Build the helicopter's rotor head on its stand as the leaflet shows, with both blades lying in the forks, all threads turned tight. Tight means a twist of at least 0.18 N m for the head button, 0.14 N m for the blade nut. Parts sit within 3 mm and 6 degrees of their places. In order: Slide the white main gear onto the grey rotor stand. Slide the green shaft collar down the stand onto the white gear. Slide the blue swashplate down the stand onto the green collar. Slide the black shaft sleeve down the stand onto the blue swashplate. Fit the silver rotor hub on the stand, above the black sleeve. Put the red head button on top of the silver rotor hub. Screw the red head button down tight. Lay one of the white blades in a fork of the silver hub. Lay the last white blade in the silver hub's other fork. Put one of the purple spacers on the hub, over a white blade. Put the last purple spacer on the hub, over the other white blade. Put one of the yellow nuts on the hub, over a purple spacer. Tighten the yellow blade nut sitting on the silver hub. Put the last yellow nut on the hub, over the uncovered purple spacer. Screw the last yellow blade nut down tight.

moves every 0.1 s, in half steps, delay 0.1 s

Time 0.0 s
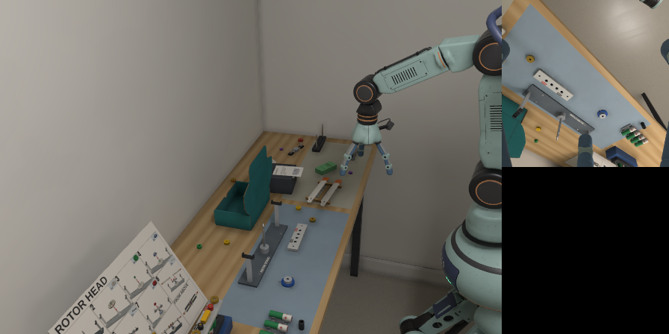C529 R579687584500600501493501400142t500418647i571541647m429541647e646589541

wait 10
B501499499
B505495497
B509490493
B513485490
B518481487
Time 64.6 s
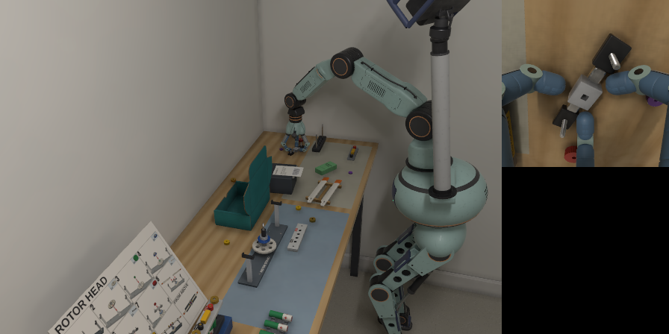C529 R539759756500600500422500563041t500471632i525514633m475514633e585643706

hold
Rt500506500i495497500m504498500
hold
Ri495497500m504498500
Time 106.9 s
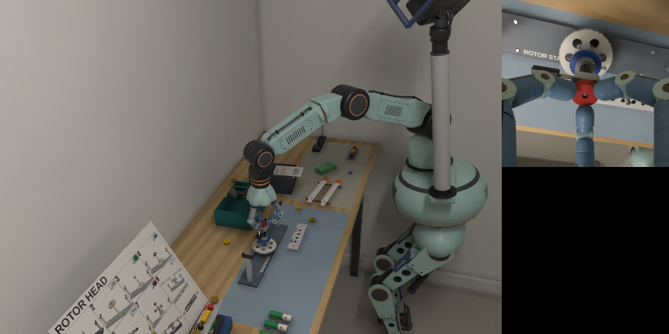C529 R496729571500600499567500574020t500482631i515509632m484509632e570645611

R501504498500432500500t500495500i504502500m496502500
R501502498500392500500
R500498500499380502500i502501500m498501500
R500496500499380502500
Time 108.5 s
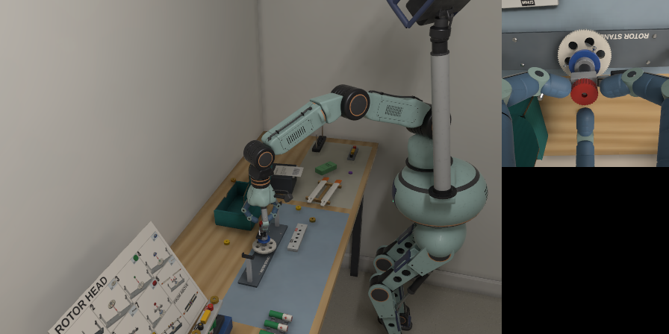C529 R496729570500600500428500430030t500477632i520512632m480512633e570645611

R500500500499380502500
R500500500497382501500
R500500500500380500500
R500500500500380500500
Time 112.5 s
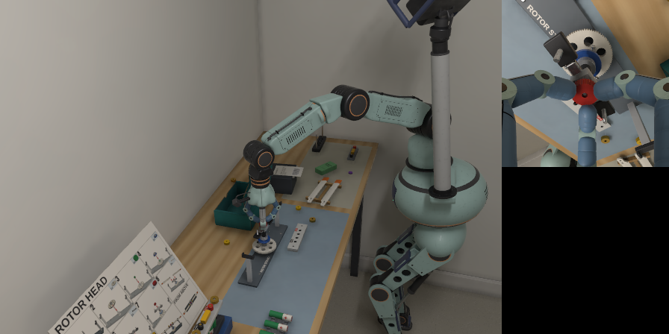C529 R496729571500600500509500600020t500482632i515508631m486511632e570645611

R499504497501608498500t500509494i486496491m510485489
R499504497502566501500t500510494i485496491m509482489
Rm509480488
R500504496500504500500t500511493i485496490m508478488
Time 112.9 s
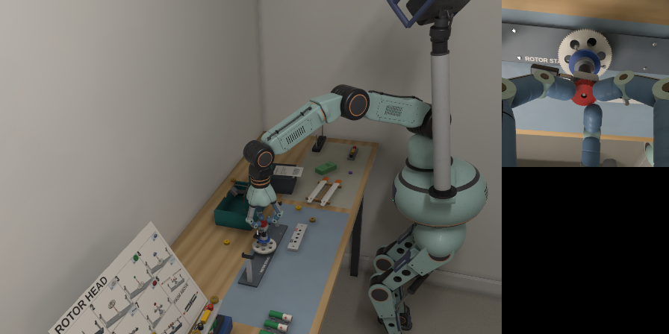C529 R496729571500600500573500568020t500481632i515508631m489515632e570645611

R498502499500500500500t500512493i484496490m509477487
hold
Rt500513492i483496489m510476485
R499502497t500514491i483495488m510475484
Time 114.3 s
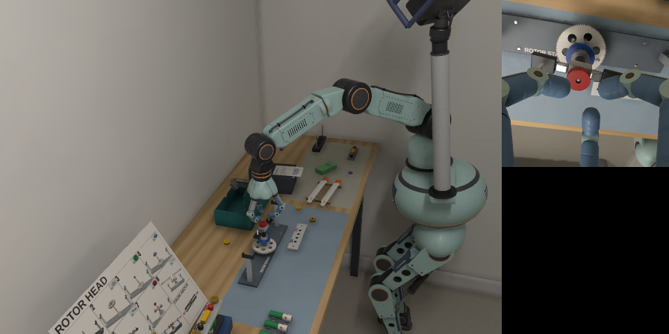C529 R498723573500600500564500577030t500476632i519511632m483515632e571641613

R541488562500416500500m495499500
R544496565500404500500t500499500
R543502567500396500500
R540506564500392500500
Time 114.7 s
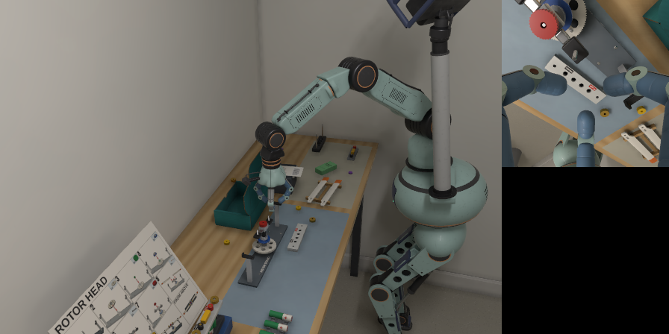C529 R507721588499600500493500600038t500473633i523513632m477514632e579623623

R540508559501392498500
R539510557501392498500
R536510554500392500500
R535510556500390500500
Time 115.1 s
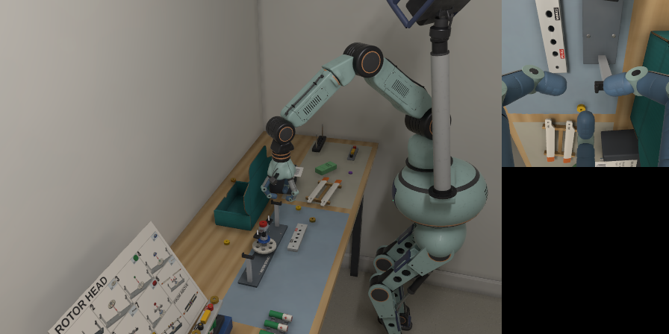C529 R515723600500600500429500570038t500473633i523513632m477514632e583617629

R536510554500392500500
R534512553500390500500
R534512551500390500500
R534514551502390501500
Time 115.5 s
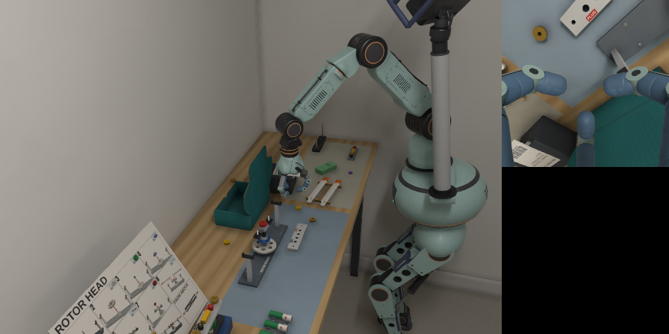C529 R522725612500600499400500495038t500473633i523513632m477514632e587611635

R534512551502390501500
R534514553501388498500
R535514556501390498500
R536514554500392500500
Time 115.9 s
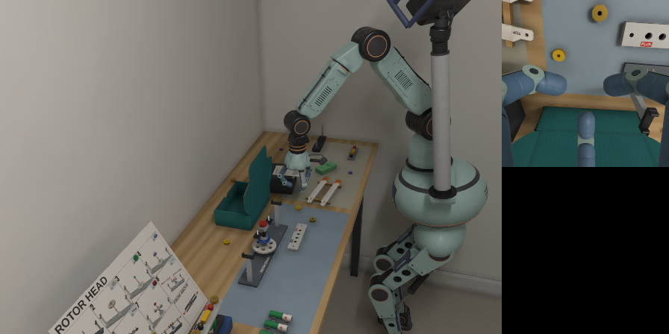C529 R530728623500600500436500423038t500473633i523513632m477514632e591608640

R539516557500390500500
R540518559500390500500
R541520562500392500500
R542524565502394501500
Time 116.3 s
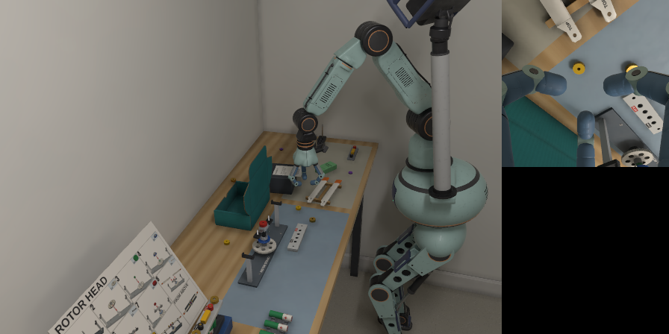C529 R538732636500600499512499401038t500473633i523513632m477514632e594605646

R544526565502402501500
R543528563500414500500
R537530556500428500500
R530532545500446500500
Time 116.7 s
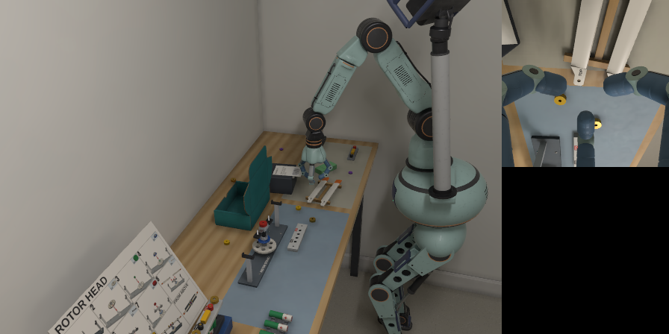C529 R547738650500600499573500432038t500473633i523513632m477514632e596604652

R519528528503464499500
R510520514502480501500
R504512506500490500500
hold
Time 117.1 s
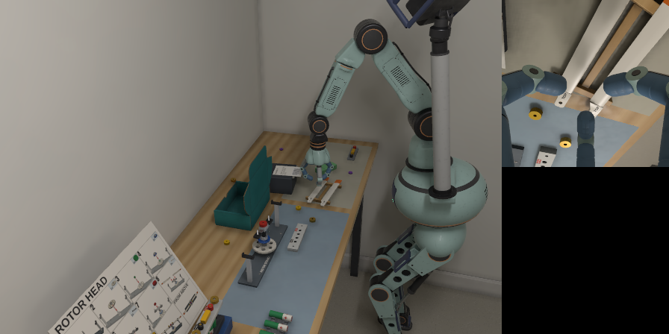C529 R551743656500600500587500451038t500473633i523513632m477514632e594605655

hold
R501504498
R502510494
R505520493
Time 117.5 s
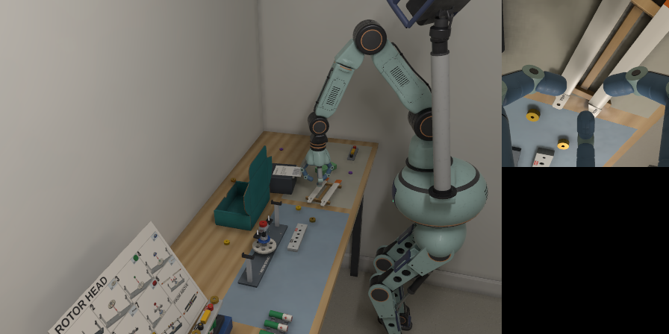C529 R551744655500600500588500452038t500473633i523513632m477514632e593606655

R507528494
R506532496
R501534498502498501500
R495532502
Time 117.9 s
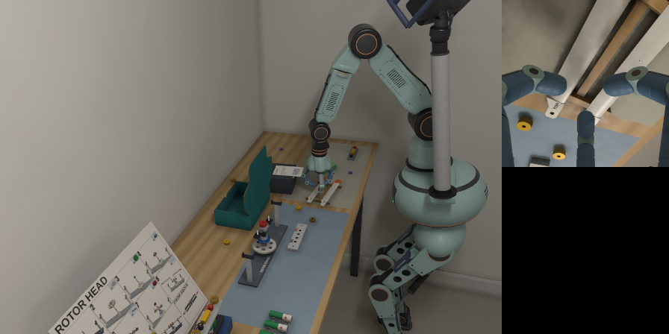C529 R552751654500600500588500452038t500473633i523513632m477514632e589609655

R492528505
R492522505
R492516505
R494512504
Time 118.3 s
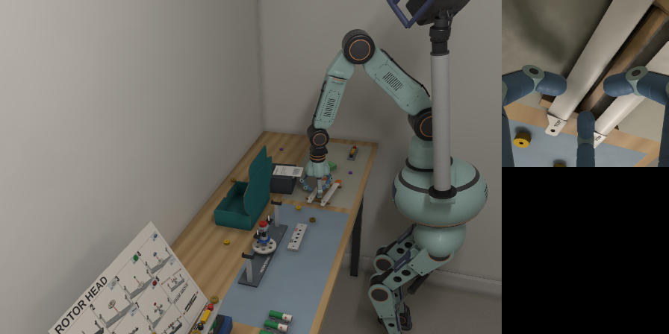C529 R550756655500600501588500453038t500473633i523513632m477514632e584613655

R496508500
hold
R500500500
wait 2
Rt500506500i496498500m504497500
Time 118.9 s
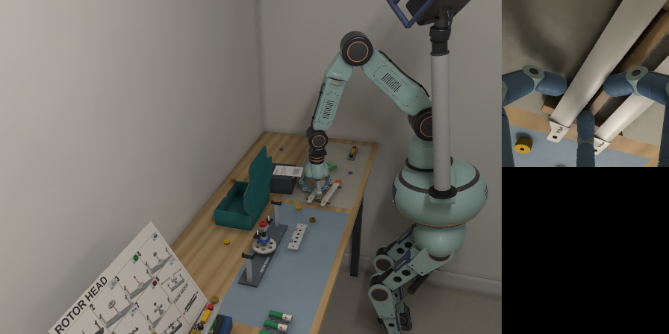C529 R550758656500600501588500453038t500473633i523513632m477514632e583615655

hold
Rt500505500i496498500m504497500
Rt500499500i496497500m504497500
Ri496497500m504497500
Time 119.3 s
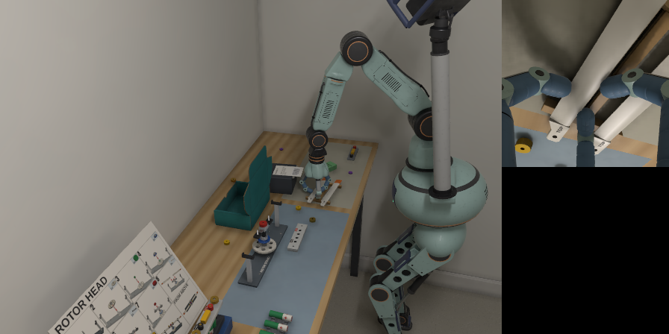C529 R550757656500600501588500453030t500477633i519512633m480512633e583615655

Rt500500499i499499499m501499499
Rt500502498i499499498m501499498
Rt500504498i498498498m502498498
hold
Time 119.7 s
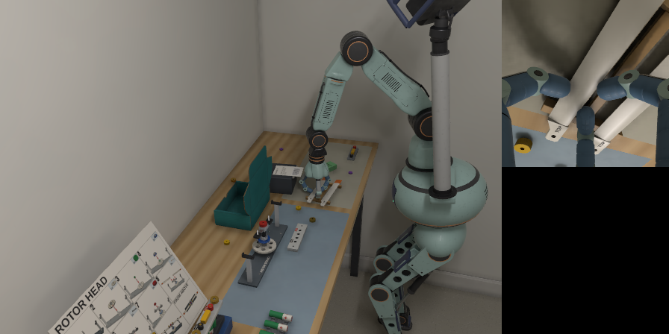C529 R550758656500600501588500453026t500477632i517511631m483510631e583615655

Rt500503500
hold
R500500500
R503496499
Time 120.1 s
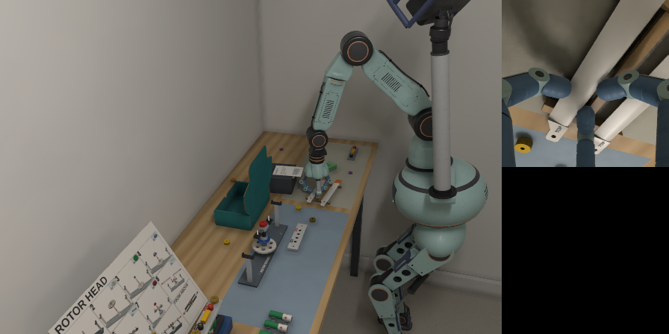C529 R550757656500600501588500453025t500477632i517510631m483510631e583615655

R505488498
R508476495
R514464492
R515448488
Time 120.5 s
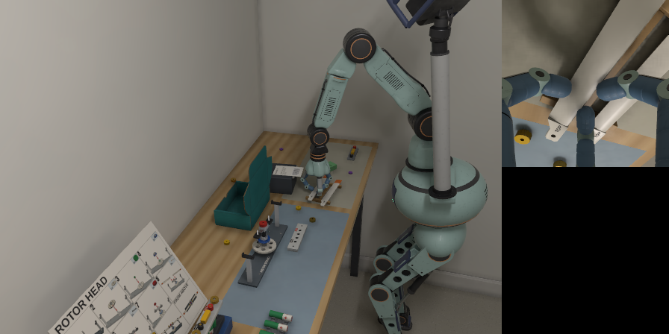C529 R551754655500600501588500453025t500477633i517510631m483510631e585612655

R513438483498500499500
R502434465498496499500
R489438443500488500500
R479446418500480500500
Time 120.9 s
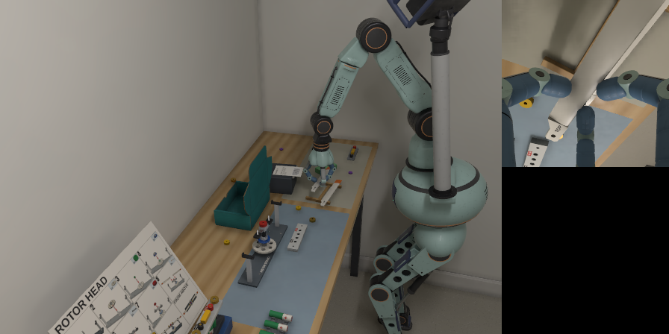C529 R553740649500600500589500455025t500477633i517510631m483510631e596604653

R475456399498476499500
R466464389498478499500
R454468387498482499500
R436468391498488499500
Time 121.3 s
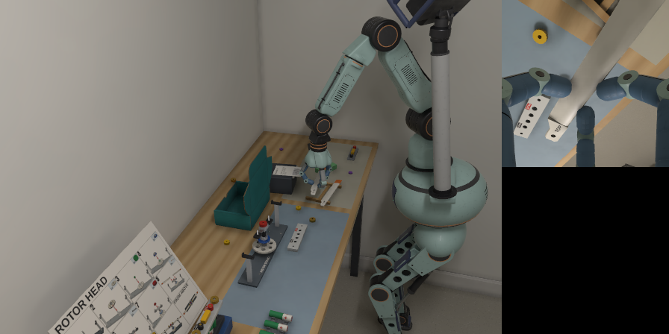C529 R547730627500600500595500470025t500477633i517510631m483510631e600601644

R421468403
R406470420498502499500
R399474437497508501500
R403482450497510501500
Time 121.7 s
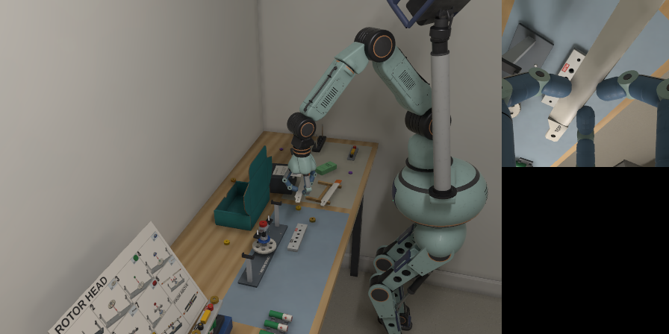C529 R529723606500600500596500472025t500477633i517510631m483510631e593607635

R416492461499508502500
R436506470
R455516477499502502500
R473520488
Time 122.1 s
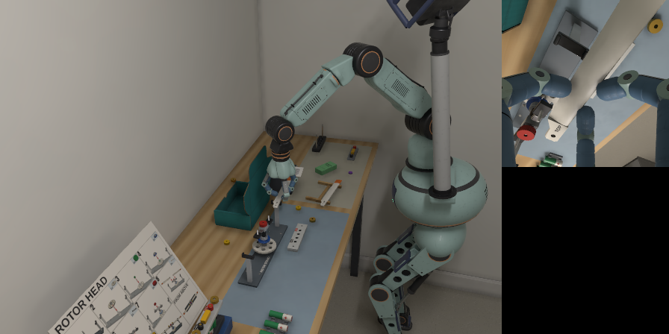C529 R512723598500600500594500467025t500477633i517510631m483510631e583617629

R487518495499502502500
R496512499
hold
hold
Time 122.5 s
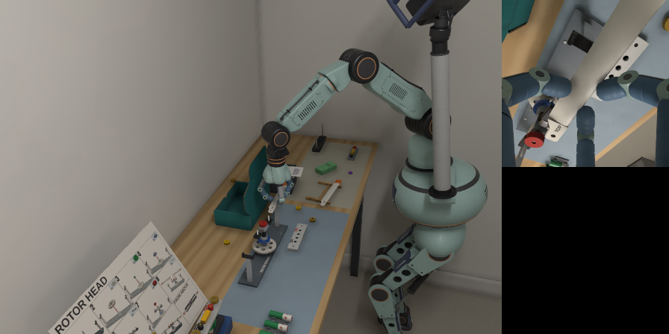C529 R510726597500600500594500466025t500477633i517510631m483510631e579621627

hold
R494500498501496503500
R489504494503494503500
R488508493
R488510493502498501500
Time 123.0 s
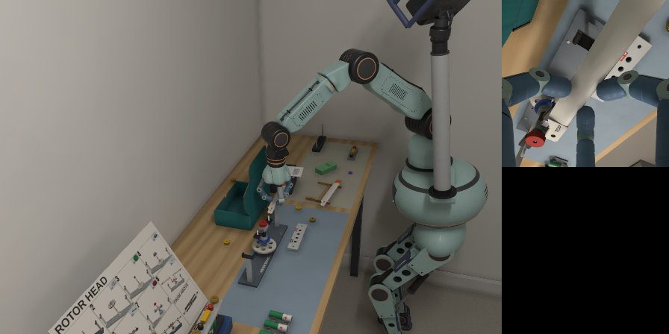C529 R508726596498600501595502468025t500477633i517510631m483510631e579622627

R492510497
R498508499
R500506500
R500506500
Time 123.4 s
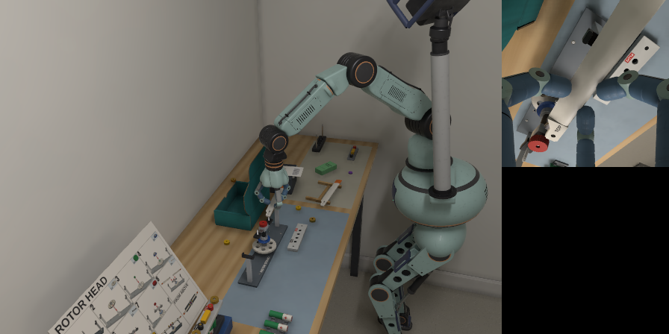C529 R507728595498600501595503469025t500477633i517510631m483510631e578624626

R500506500
hold
R500502500
R500502500
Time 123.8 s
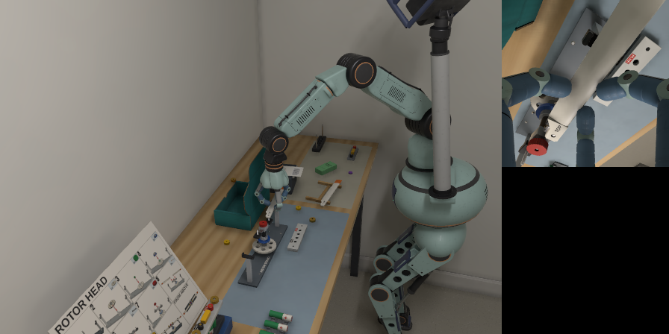C529 R507729595498600501595503469025t500477633i517510631m483510631e577624626

hold
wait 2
R500502500
R500506500
R500508500
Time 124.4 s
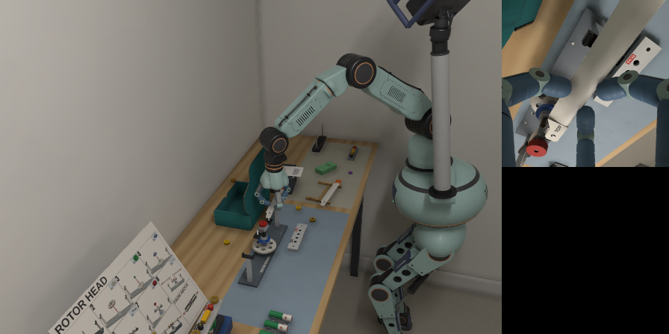C529 R507730595498600501595503469025t500477633i517510631m483510631e577624626

R500510500
R500510500
R500510500
R500508500
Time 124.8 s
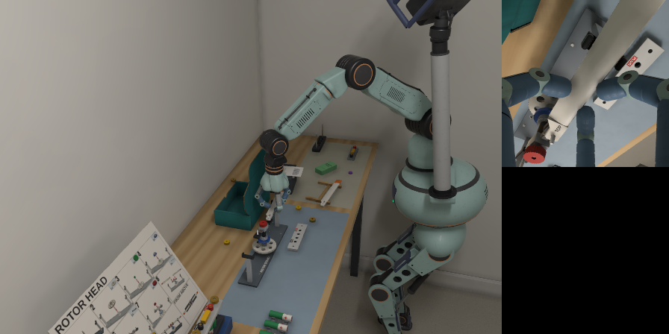C529 R507732595498600501595503469025t500477633i517510631m483510631e576625625

R500506500
hold
hold
hold
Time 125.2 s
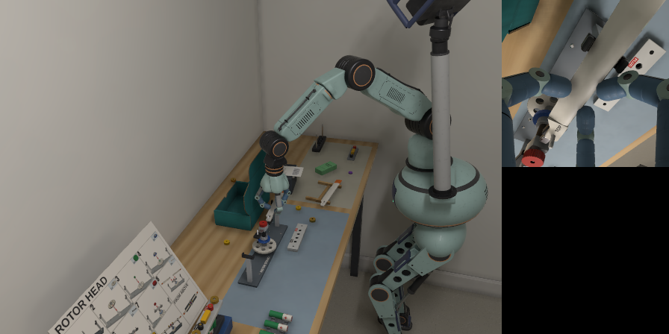C529 R507733595498600501595503469025t500477633i517510631m483510631e576626625

R500498500t500501499i500499500m500499500
R500490500498500499500t500498500i504502501m496502501
R501480503t500496500i507503501m494503501
R508468507t500495500i507503501m494503501
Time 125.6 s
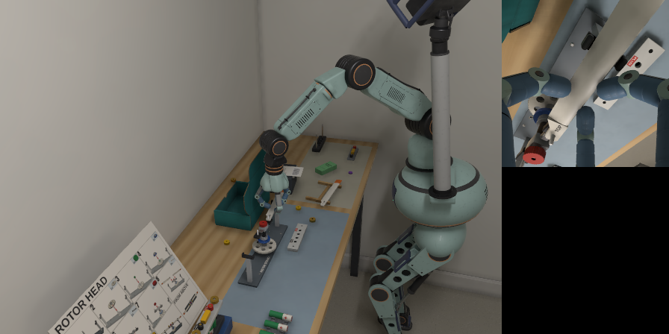C529 R507731596498600501595502469031t500476633i520512632m480511632e577625626

R516458514
R536464535t500499500
R558478556500502500500
R579496576498504499500
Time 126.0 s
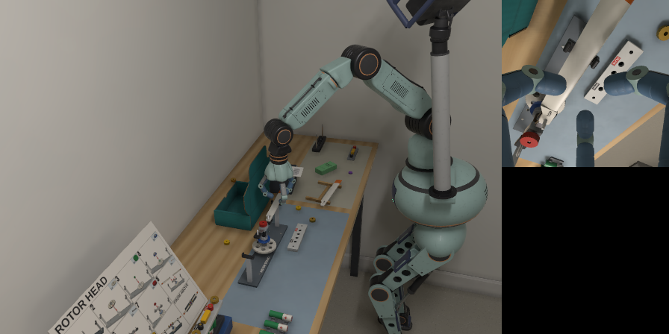C529 R513724601498600501595502469038t500472633i524513633m477513633e581618629

R591510589499504497500
R600520594499504497500
R601526595501506498500
R600532594501508496500
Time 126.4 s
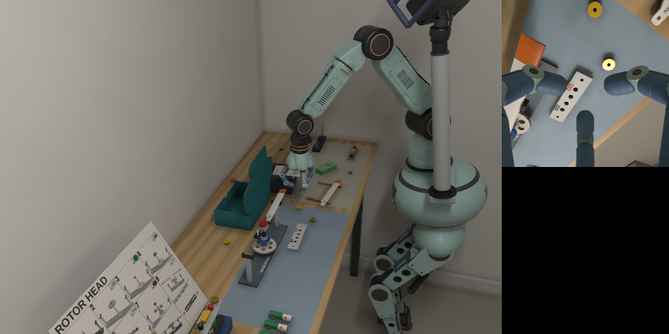C529 R532727620498600499594502466038t500473633i524513633m477513633e593606639

R598536594500510496500
R593540588501512498500
R585542580501514498500
R568542564501514498500
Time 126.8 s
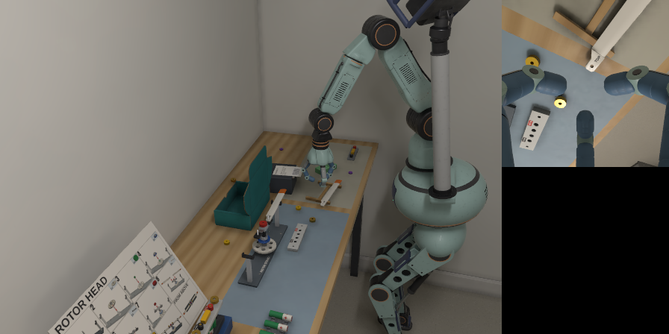C529 R553735640499600499591500458038t500473633i524513633m477513633e601601648

R549540546503510499500
R529532526503504499500
R511524510
R503512503
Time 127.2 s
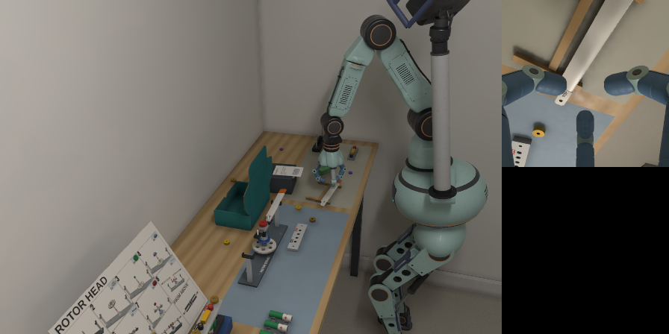C529 R562743649500600499588500453038t500473633i524513633m477513633e599601652

hold
R500500500
hold
R498502499
R498510499
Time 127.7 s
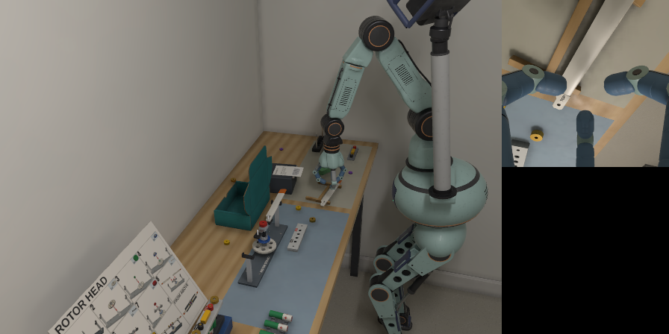C529 R563744649500600499588500453038t500473633i524513633m477513633e598602653

R498520499
R496534500
R496546500500502500500
R496546499
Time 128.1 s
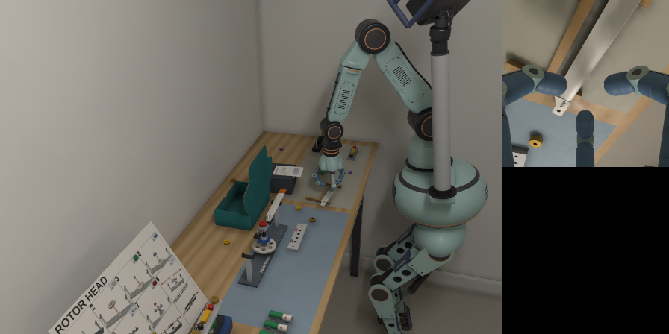C529 R562749649500600499588500453038t500473633i524513633m477513633e594605652

R500536500
R500524500
R500514500
hold
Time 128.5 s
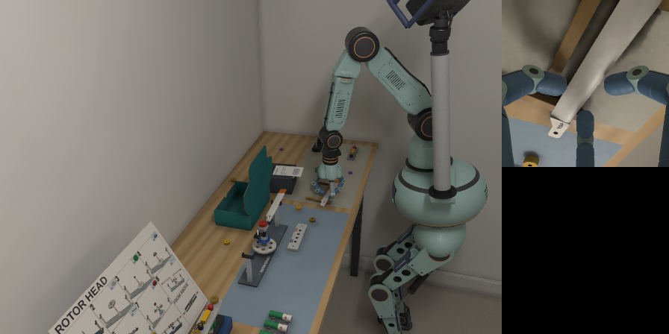C529 R562757649500600499588500452038t500473633i524513633m477513633e586611653

R500502500
hold
hold
Rt500506500i496498500m504498500
hold
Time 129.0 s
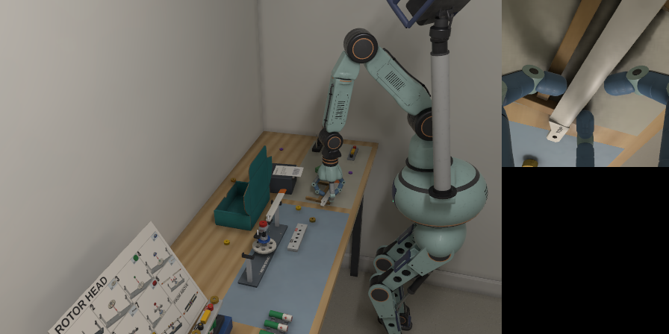C529 R562758649500600499588500452038t500473633i524513633m477513633e585612653

Rt500505500i496498500m504498500
Rt500499500i496497500m504497500
Rt500498499i496497500m504497500
Rt500500499i499499499m501499499
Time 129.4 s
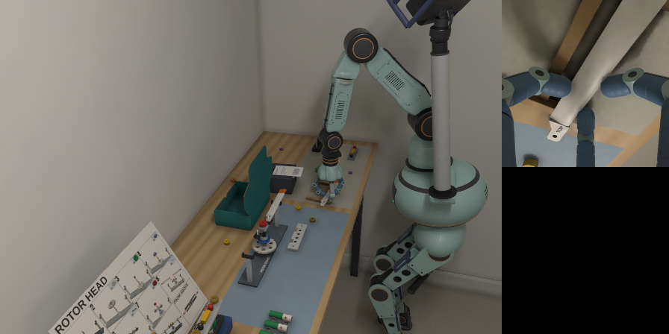C529 R562758649500600499588500452030t500477633i520512633m481512633e586612652

Rt500503498i498499498m502499498
hold
Rt500503499i498498499m502498499
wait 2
R500490500500502500500
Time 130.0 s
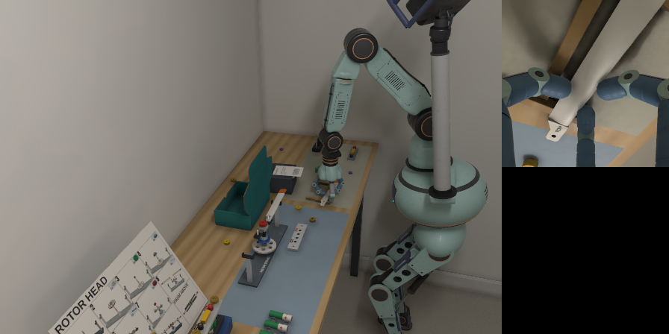C529 R562758649500600500588500452026t500477632i517510632m483510632e586612652

R500478500500508500500
R500462494500518500500
R497448484501526498500
R489436460501536498500
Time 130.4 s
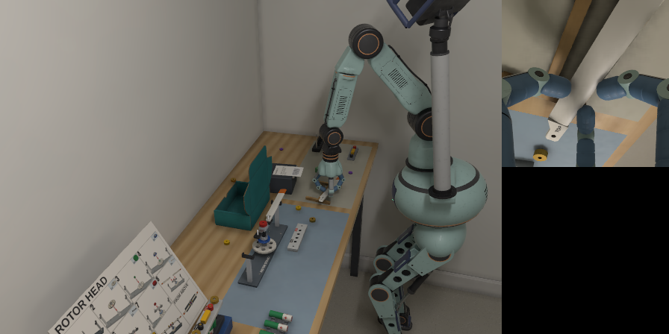C529 R561751648500600500583500444025t500477632i517510632m484510632e590608652

R480434433500544500500
R473438405500556500500
R471448389501568498500
R465454381501580498500
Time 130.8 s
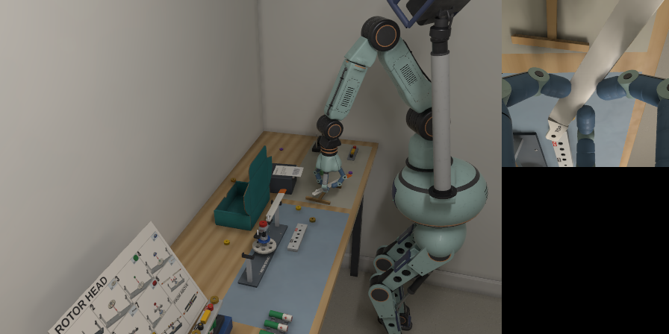C529 R557738632500600501557501418025t500477632i517510632m484510632e600601646

R463462386498588499500
R458466393498594499500
R452466399498598499500
R445468407500602500500
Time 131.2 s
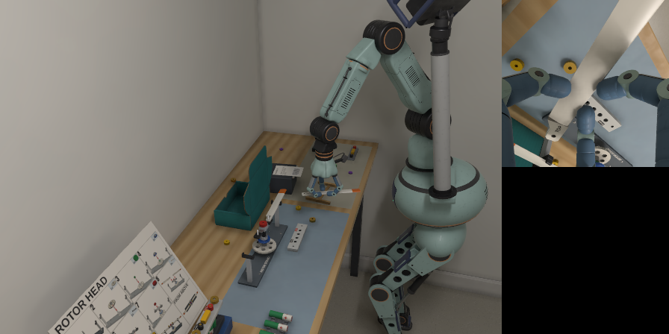C529 R549729607500600501493501400025t500477632i517510632m484510632e600602637

R440470414500604500500
R432468419499604502500
R425468426499602502500
R420468428499602502500
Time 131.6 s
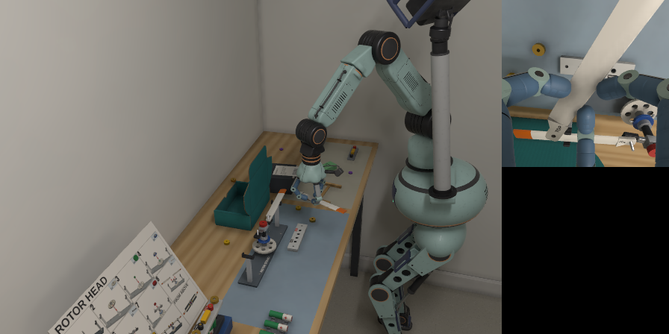C529 R535721589500600501425501434025t500477632i517510632m484510632e595607628

R415470430499600502500
R413474434499592502500
R414480438499580502500
R426494445497562501500
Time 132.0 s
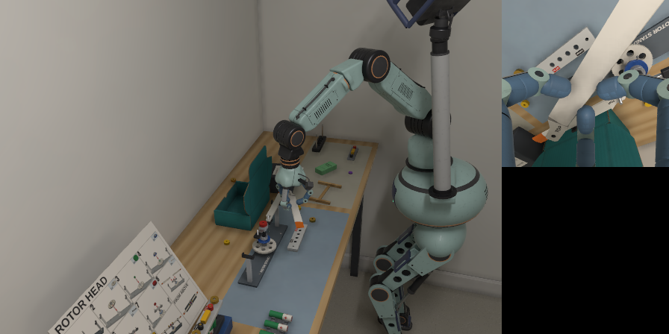C529 R517715574501600501400501500025t500477632i517510632m484510632e586618618

R443506458497544501500
R463514474499528502500
R483518487499514502500
R495512496499506502500
